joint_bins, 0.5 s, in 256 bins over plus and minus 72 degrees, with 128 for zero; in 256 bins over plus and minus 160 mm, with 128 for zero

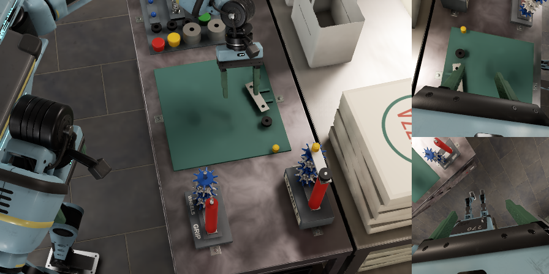R joints 140 33 -71 104 128 -115 84, 336 -145 403, 0 0 -100, 0 -100 0, 110. L joints 112 60 -103 80 -58 62 -60, 565 346 83, 17 -51 -84, -94 -33 1, 68. Torso joints 467. Base. Camera 658 -548 1334, -10 51 -86, 98 21 0

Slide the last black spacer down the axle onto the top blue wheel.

128 128 128 128 128 128 128 255 116 117 131 77 143 146 86 157 128 128 128 128
